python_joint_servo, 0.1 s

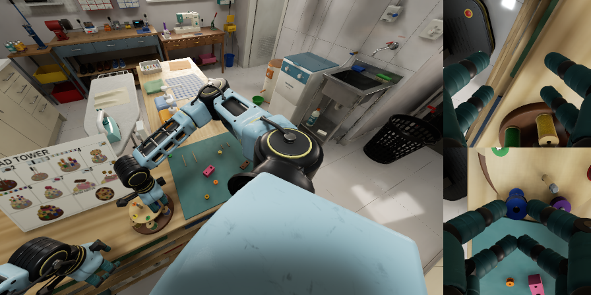R joints 82 40 -105 113 76 -74 98, 396 -120 123, 0 0 -100, 92 -39 0, 15, tips 19 -16 130, 19 15 131, -19 7 127, -19 -7 127. L joints 94 26 -128 100 -93 54 66, 424 108 77, -1 0 -100, 99 -14 0, 48, tips 19 32 131, 19 -32 131, -19 -32 131, -19 32 131. Torso joints 888. Base. Head -60 50. Camera 93 -66 683, 32 -55 -77, -86 -51 0
right.servo_j([1.428, 0.706, -1.840, 1.972, 1.319, -1.286, 1.715])
right.gripper.move(0.015)
right.move_thumb(0.019, -0.016, 0.130)
right.move_index(0.019, 0.015, 0.131)
right.move_middle(-0.019, 0.007, 0.127)
right.move_ring(-0.019, -0.007, 0.127)
left.servo_j([1.643, 0.454, -2.228, 1.751, -1.618, 0.944, 1.144])
left.gripper.move(0.048)
left.move_thumb(0.019, 0.032, 0.131)
left.move_index(0.019, -0.032, 0.131)
left.move_middle(-0.019, -0.032, 0.131)
left.move_ring(-0.019, 0.032, 0.131)
torso.move(0.888)
base.move(0.000, 0.000, 0.000)
head.move(-1.041, 0.881)

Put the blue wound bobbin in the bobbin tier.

right.servo_j([1.400, 0.707, -1.851, 1.954, 1.292, -1.253, 1.708])
right.gripper.move(0.000)
right.move_thumb(0.019, -0.008, 0.128)
right.move_index(0.019, 0.002, 0.126)
right.move_middle(-0.019, 0.005, 0.126)
right.move_ring(-0.019, -0.005, 0.126)
head.move(-1.040, 0.881)
